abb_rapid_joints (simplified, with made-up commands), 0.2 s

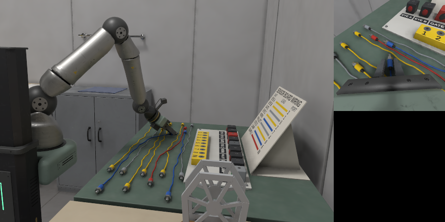R joints 57 42 19 120 25 -33 154, 474 -417 19, 49 -58 -65, -77 -64 -1, 24. Torso joints 520. Base. Camera -896 -620 413, 97 16 -21, 17 -98 3
MoveAbsJ [57.5,41.5,19.0,119.8,24.7,-33.3,154.2], v10, fine, tool0;
g_MoveTo 23.5;
Set_torso [519.7];
Set_base [0.0,0.0,0.0];

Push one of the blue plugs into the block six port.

MoveAbsJ [57.3,41.6,18.8,119.9,24.7,-33.9,154.1], v10, fine, tool0;
g_MoveTo 0.0;
